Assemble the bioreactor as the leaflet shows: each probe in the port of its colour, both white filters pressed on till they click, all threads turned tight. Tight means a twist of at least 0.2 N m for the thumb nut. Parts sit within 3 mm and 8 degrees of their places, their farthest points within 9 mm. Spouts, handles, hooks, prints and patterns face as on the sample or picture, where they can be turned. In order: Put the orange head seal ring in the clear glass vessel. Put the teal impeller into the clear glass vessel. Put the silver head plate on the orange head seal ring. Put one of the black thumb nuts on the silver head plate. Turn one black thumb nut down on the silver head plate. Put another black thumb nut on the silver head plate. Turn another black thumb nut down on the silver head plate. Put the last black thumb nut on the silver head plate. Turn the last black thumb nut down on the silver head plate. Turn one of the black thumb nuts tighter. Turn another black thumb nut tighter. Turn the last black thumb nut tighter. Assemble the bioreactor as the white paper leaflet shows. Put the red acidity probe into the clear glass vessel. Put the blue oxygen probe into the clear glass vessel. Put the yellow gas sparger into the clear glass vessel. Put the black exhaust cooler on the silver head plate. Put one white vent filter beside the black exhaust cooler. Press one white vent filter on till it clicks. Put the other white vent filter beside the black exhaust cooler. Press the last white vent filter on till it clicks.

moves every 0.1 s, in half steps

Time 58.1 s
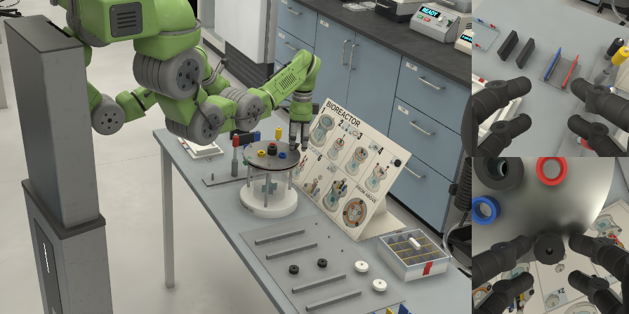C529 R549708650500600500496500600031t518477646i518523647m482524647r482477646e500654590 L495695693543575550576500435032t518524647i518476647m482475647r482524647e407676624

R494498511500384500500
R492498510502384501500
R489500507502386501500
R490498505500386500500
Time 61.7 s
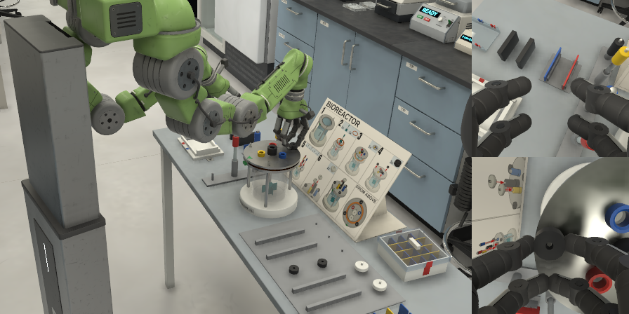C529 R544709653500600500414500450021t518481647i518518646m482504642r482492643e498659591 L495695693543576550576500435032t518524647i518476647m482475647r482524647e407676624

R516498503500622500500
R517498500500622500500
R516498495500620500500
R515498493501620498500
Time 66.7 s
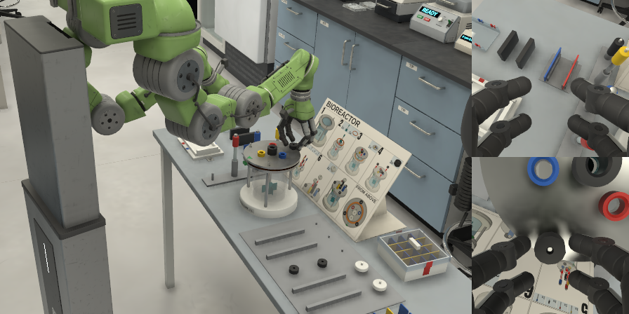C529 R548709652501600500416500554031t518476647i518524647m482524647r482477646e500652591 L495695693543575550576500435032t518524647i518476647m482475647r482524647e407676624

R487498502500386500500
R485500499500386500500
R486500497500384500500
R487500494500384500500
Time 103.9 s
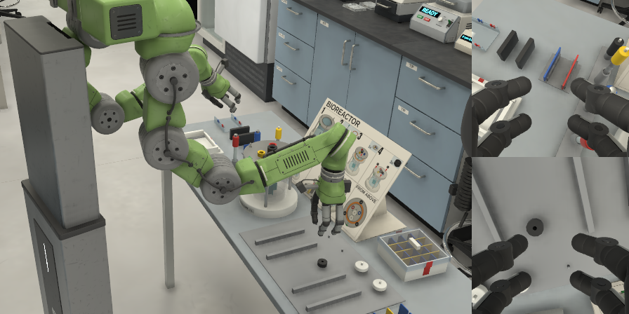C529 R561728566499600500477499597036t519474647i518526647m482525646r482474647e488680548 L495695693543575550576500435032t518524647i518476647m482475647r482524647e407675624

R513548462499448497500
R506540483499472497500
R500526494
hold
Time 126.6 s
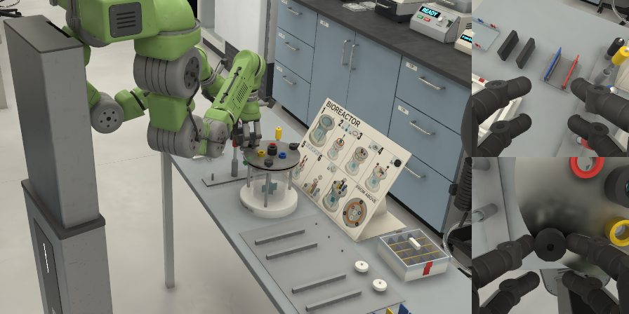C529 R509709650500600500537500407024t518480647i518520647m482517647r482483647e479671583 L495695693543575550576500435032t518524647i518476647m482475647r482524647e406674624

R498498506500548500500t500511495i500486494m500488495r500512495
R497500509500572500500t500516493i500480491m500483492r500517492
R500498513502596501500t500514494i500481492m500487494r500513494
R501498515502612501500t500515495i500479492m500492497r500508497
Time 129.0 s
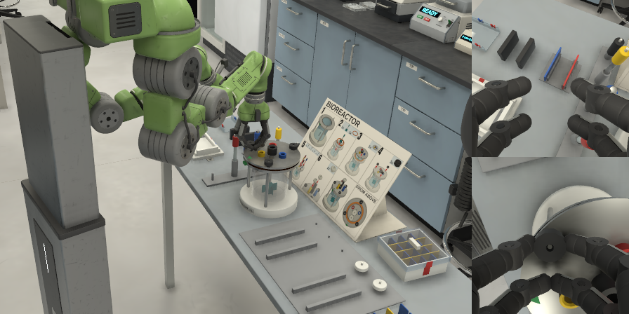C529 R513710647500600500599500512021t518482647i518519646m482506642r482494642e479646578 L495695693543575550576500435032t518524647i518476647m482475647r482524647e407674624

R482500498500620500500t500514495i500482493m500495498r500505498
R482498502500616500500t500512495i500484494m500497499r500503499
R486498504498594499500t500511496i501486495m500499500r500501500
R490498503500566500500t500510497i501488496m500501500r500499500
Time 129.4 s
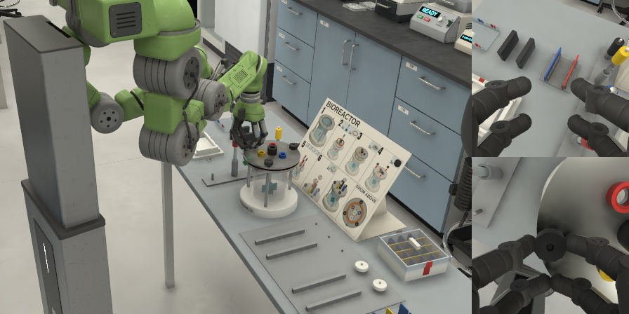C529 R510710648500600499581500441021t518482647i518519647m482507643r482493643e478642578 L495695693543575550576500435032t518524647i518476647m482475647r482524647e407674624

R496498501500536500500t500509497
Ri501489496m500501500r500499500
R499500497
Ri501487496m500499500r500501500
Rt500508497i500490496
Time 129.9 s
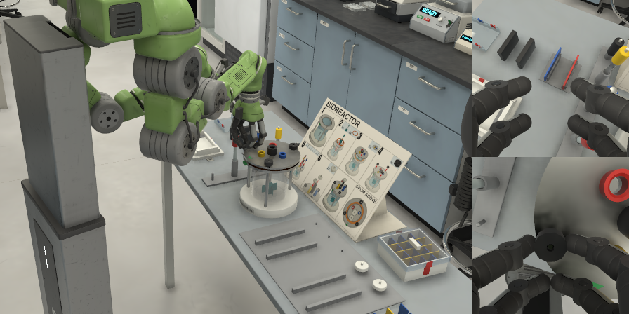C529 R510710648500600499574500433021t518482647i518519647m482508643r482492643e478641578 L495695693543575550576500435032t518524647i518476647m482475647r482524647e407674624

R501498498500496500500t500503499i500496499
R503498499500490500500t500499500i500501500m500501500r500499500e502514501 Le502498501
R504496499500474500500t500498500i500501500m500502500r500498500
R508496501500452500500t500498500i500502500m500503500r500497500
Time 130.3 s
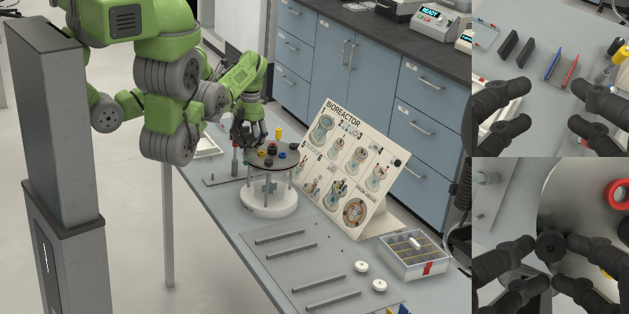C529 R511709648500600499583500444025t518480647i518521647m482508643r482491643e478643579 L495695693543576550576500435032t518524647i518476647m482475647r482524647e406674624

R511496499500424500500t500498500i500502500m500503500r500497500
R512498496502400501500t500496500i500504500m500508501r500492501
R510500495502390501500i500502499m500510502r500490502
R511500498500388500500i500501500m500510503r500490503
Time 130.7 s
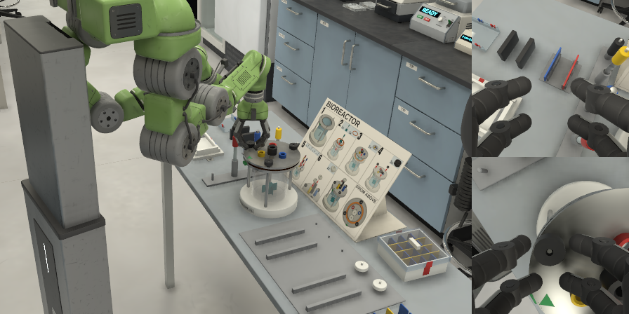C529 R513709648500600500599500512032t518476647i518524646m482517644r482483644e479646579 L495695693543576550576500435032t518524647i518476647m482475647r482524647e406674624

R510498501500386500500m500507502r500493502
R509498503500386500500t500500499m500505501
R509500505500388500500m500503501r500497501
R508498507500388500500
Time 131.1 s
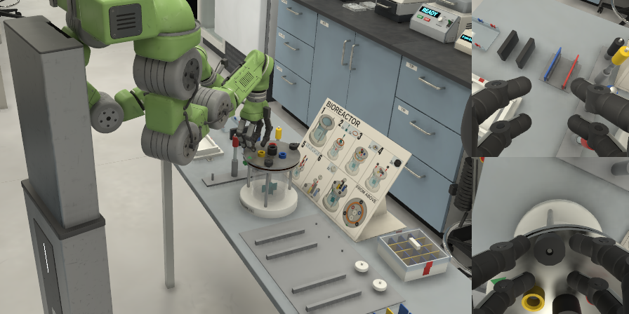C529 R515709650500600500559500581032t518476646i518524647m482523646r482477646e481649580 L495695693543576550576500435032t518524647i518476647m482475647r482524647e406674624

R505498510500388500500
R501500509500386500500
R499498510502386501500
R497498509500386500500
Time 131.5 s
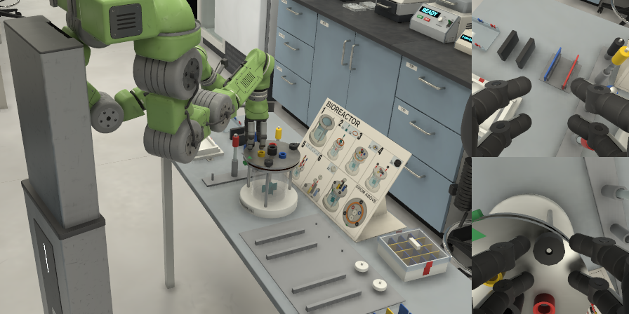C529 R516709652500600500480500598032t518476646i518524647m482523647r482477647e481652583 L495695693543575550576500435032t518524647i518476647m482475647r482524647e406674624

R495498509500388500500
R493498508500388500500
R491498508500388500500
R490498505500386500500
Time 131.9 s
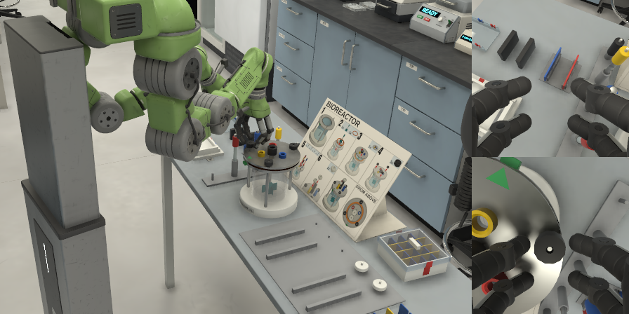C529 R515709654500600500415500552032t518476646i518524647m482524647r482477647e482655585 L495695693543576550576500435032t518524647i518476647m482475647r482524647e406674624

R489500502500386500500
R487502502500392500500
R488502504500412500500
R490500505500436500500
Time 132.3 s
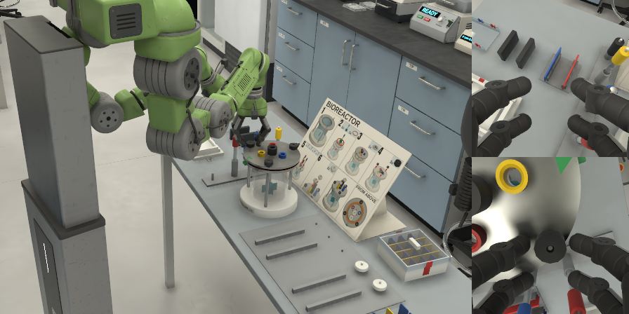C529 R512710655500600500401500484032t518476646i518524647m482524647r482477647e481658585 L495695693543575550576500435032t518524647i518476647m482475647r482524647e406674624

R493500502500464500500
hold
hold
hold
R501496498t500505500i500494500m500494500r500506500
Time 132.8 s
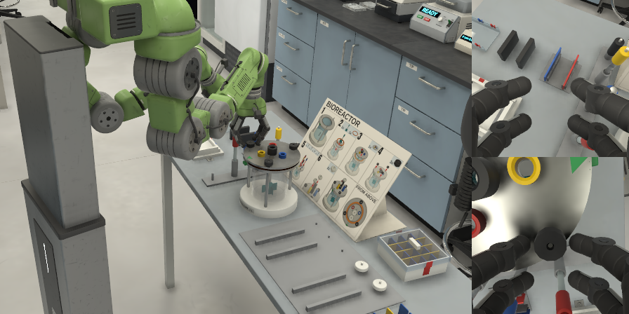C529 R512710656500600500403500474032t518476646i518524647m482523647r482477647e481658586 L495695693543575550576500435032t518524647i518476647m482475647r482524647e406674624

Rt500510500i500488500m500489500r500511500
R500496500500502500500t500511501
R501498498500504500500t500508496i500484493m500486494r500514494
R501498498502508501500t500524486i500461476m500467479r500533479
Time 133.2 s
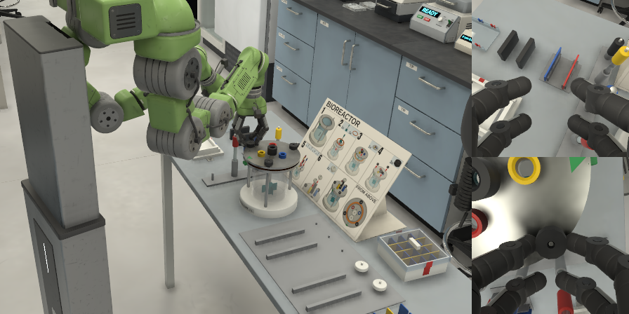C529 R512709656500600500403500476021t518482647i518519647m482508644r482492644e481658586 L495695693543575550576500435032t518524647i518476647m482475647r482524647e406674624

R503500499502516501500t500537473i500447455m500456461r500544461
R506498500500532500500t500538474i500447456m500461466r500538466
R509496499500548500500t501538473i500446454m500461466r500538466
R511496498500572500500i500446453m500461466r500538466
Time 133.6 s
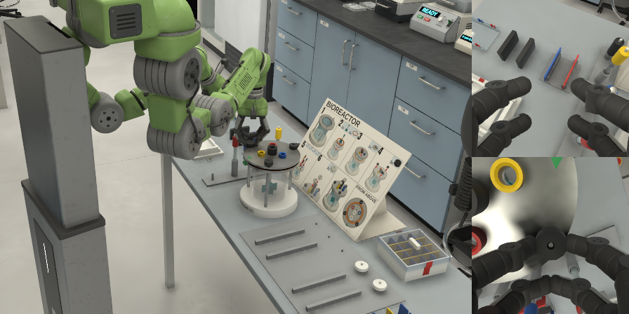C529 R513710656500600500400500503018t519484645i518518646m482504640r482496640e481657586 L495695693543575550576500435032t518524647i518476647m482475647r482524647e406674624

R514496496501592498500
R513496492501600498500t499538473
R512494489500602500500
R510496489500602500500
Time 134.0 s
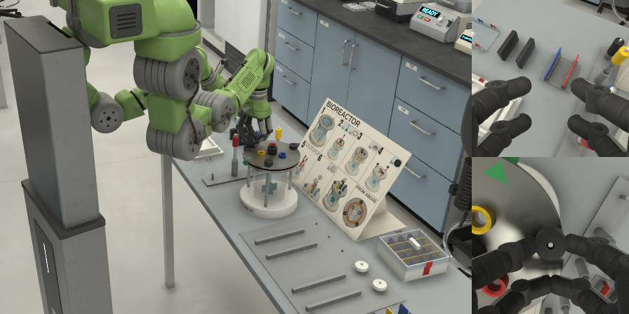C529 R516710655500600500428500569018t518484645i518518646m482504640r482496640e482653585 L495695693543575550576500435032t518524647i518476647m482475647r482524647e406674624

R508496488500602500500
R507496486500602500500
R505496485498602499500
R501496485498604499500e499490491
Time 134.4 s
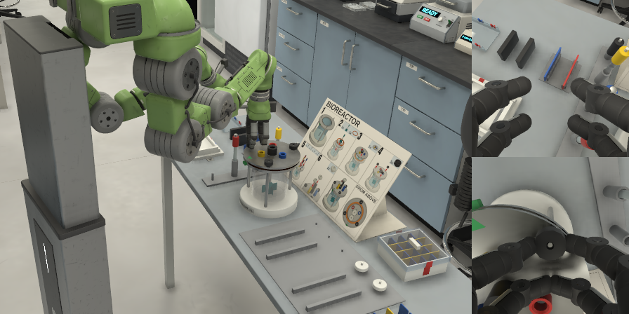C529 R517710652500600500494500600019t518483645i518517646m482504640r482496640e482650583 L495695693543575550576500435032t518524647i518476647m482475647r482524647e406674624

R499496485500602500500
R496496486500602500500
R494496487500604500500e495494490
R491496489500604500500e493500489
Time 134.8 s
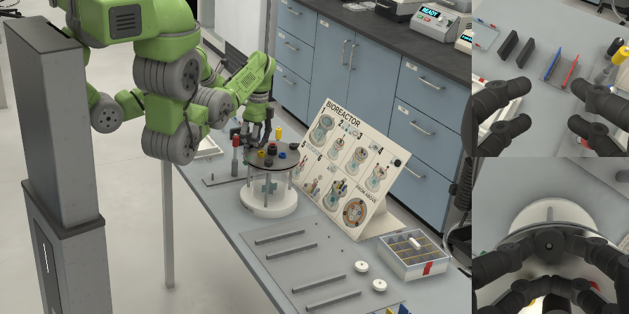C529 R516710649500600500563500577019t517482645i518517645m482504640r482496640e481649581 L495695693543575550576500435032t518524647i518476647m482475647r482524647e406674624

R489496490500600500500i500448455e492500491
R490496492500588500500e494502494
R491496495501576498500e495502496
R491496497501566498500e495502496
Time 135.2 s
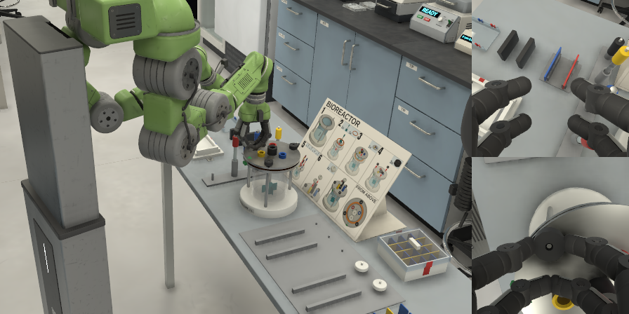C529 R514710647500600499596500527019t517482645i518517645m482504640r482496640e480649578 L495695693543575550576500435032t518524647i518476647m482475647r482524647e406674624

R492496499500558500500e496502499
R494496500500552500500e498502499
R494496500500546500500
R496496501500540500500
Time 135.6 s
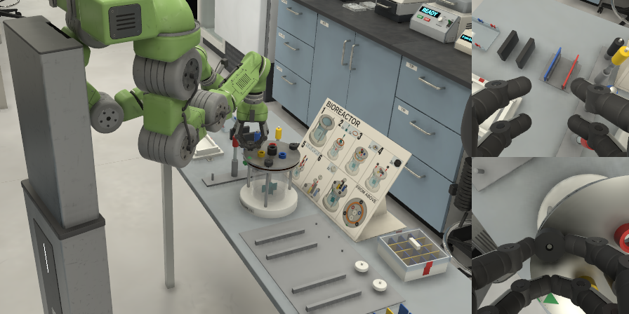C529 R512710647500600499600500492019t517483645i518517645m482504640r482496640e479650578 L495695693543575550576500435032t518524647i518476647m482475647r482524647e407674624

R496496501502534501500
R498496499503520499500
R500496500501508498500
hold
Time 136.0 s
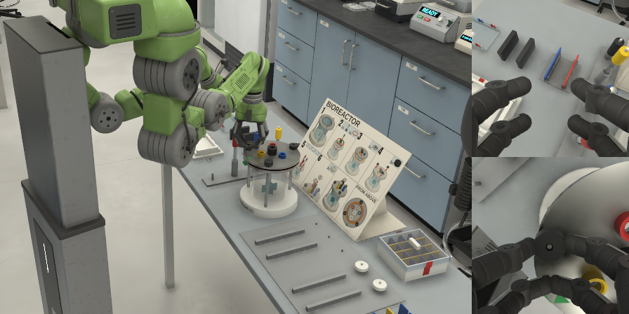C529 R512710647500600499598500479019t517483645i518517645m482504640r482496640e479649578 L495695693543575550576500435032t518524647i518476647m482475647r482524647e407674624

hold
R499498497
hold
Rt502539473i499447455
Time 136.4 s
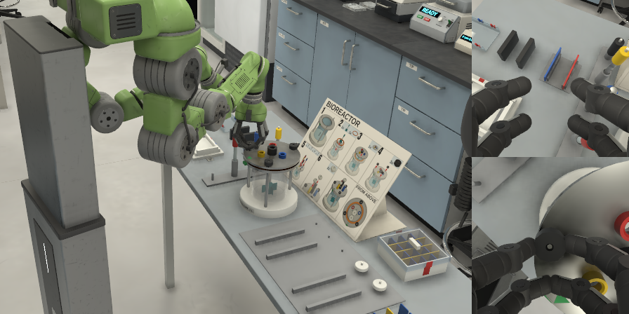C529 R512710647500600499598500480019t517483645i518517645m482504640r482496640e478649578 L495695693543576550576500435032t518524647i518476647m482475647r482524647e407674624

Ri499447455
R499498497i499447455
Ri499447455
Rm500462466
Rm500463466r500537466
